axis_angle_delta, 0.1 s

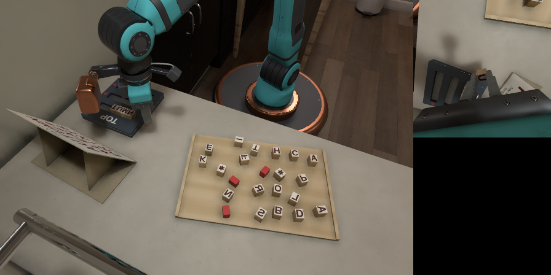R 604 -405 859, 0 1 -100, 94 35 1, 21. Camera 1045 -190 1363, -61 -8 -79, -15 99 2

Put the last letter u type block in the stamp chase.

position: -3.0 -7.9 -0.1; rotation: -0.03 0.02 -1.00 20.3; gripper: 0.0
